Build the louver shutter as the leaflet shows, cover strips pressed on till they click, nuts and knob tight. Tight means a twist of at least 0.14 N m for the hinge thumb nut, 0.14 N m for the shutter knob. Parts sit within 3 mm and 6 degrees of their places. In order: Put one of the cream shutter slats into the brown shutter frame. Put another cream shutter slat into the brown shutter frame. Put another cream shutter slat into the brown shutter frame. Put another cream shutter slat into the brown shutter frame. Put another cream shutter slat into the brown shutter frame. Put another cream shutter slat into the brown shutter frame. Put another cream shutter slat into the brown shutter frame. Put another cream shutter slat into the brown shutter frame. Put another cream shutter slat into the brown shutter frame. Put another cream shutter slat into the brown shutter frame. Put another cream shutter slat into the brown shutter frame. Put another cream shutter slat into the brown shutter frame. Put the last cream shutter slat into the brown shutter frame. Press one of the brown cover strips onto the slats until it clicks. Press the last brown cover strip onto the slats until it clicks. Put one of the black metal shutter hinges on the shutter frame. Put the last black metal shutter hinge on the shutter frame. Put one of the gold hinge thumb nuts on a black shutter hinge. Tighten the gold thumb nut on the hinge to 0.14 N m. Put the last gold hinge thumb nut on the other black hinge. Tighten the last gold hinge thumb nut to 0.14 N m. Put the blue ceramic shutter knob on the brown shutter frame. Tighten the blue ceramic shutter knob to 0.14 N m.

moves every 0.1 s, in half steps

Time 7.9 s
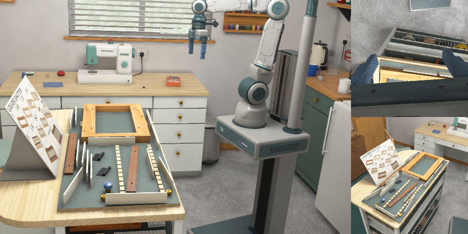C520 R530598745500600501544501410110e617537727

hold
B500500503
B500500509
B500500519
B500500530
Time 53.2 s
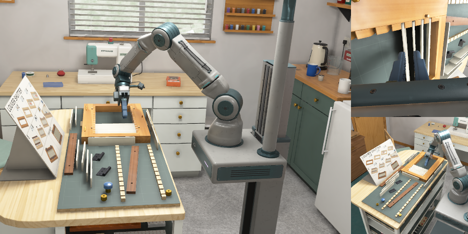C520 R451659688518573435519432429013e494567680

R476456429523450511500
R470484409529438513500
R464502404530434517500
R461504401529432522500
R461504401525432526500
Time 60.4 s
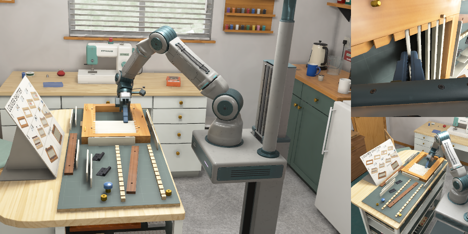C520 R452669691514571431514430430004e491571684

hold
R500500500500500500510
R500500500500500500509
hold
hold
R498486511
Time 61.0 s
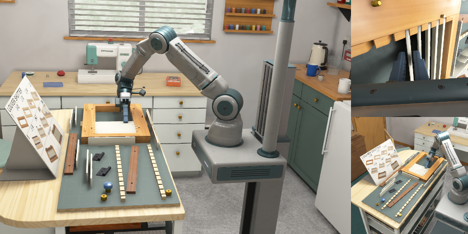C520 R452669691514571431514430430013e491571684

R493462531
R488442524504492501500
R484432488511476502500
R474444440519458506500
R466472411527442512500
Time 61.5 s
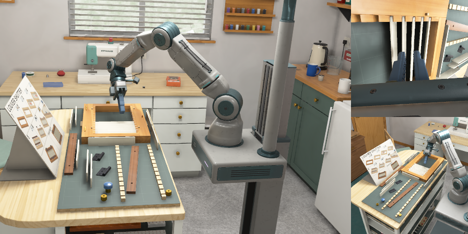C520 R448656690522576439526436428013e494566679

R462496399529432516500
R458504395529430519500
R455504395525430523500e502492407
R452502396522430526500
R451502394519432529500
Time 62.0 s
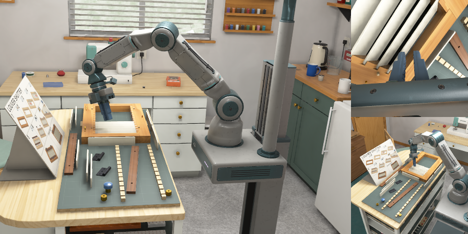C520 R436656661531593482580464452013e494563656

R449502393515432533500
R448502391510432534500
R445500389507430534500
R445504386504436531500
R446510384501444528500
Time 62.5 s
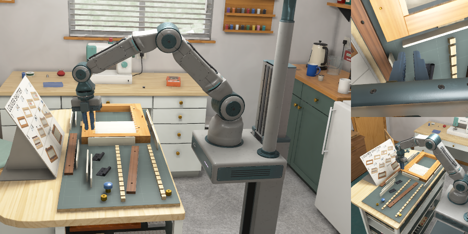C520 R423657635510600501600490501013e497562641

R454516397499460521500
R465520418498478511500
R480518448
R491510481499500501500
hold
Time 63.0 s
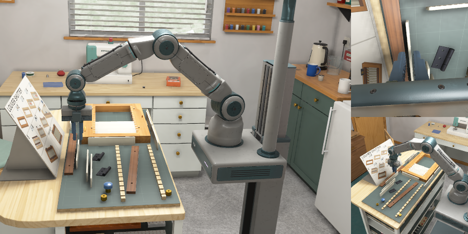C520 R415661618500600501598500520013e494567634

hold
hold
R500518503
R500536506
R500544506
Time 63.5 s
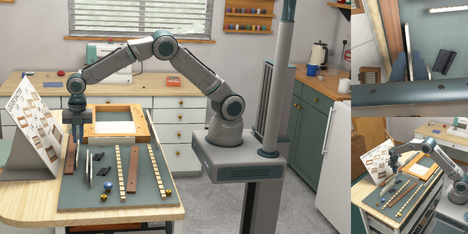C520 R415664618500600501598500519013e493568634

R499538504
R500522503
hold
hold
hold
R500500500500500500487
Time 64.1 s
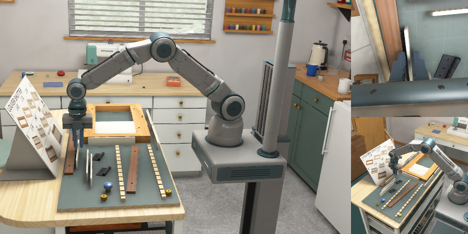C520 R415669619500600501598500519013e492570634

hold
hold
hold
R500482500e508494494
R500452500
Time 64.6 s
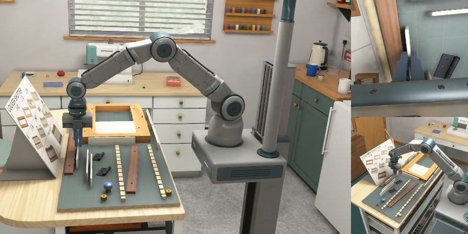C520 R415667619500600501598500519004e492570633

R506428514500506497500
R516420542500520492500
R528438575499534483500
R538470601499546475500
R544496614496554472500
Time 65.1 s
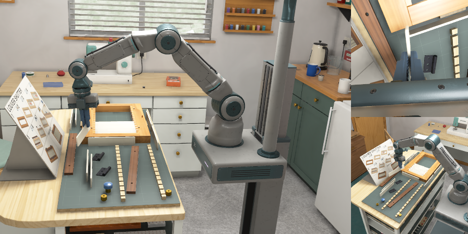C520 R421653635513599498599487493004e496563640

R544504620495558470500
R545502619492558473500
R545502616489556473500
R542502613486556474500e485508563
R541502615484558477500e485512566
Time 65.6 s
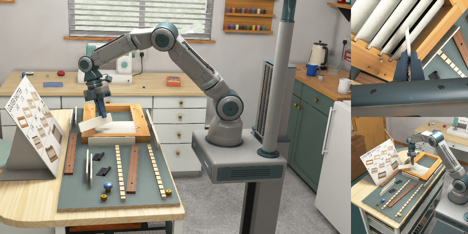C520 R433654665530593478578463449004e493563656

R539502613482558478500
R539502613480556481500
R535500612478556482500
R535500612475558485500
R534502611474558487500
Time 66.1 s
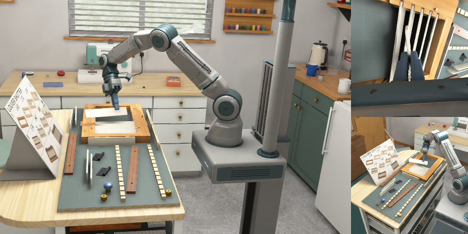C520 R443654694524580446537441429004e492567677

R532506609474556490500
R528518581479546494500
R521536533486530498500
R513536498493514499500
R504522490
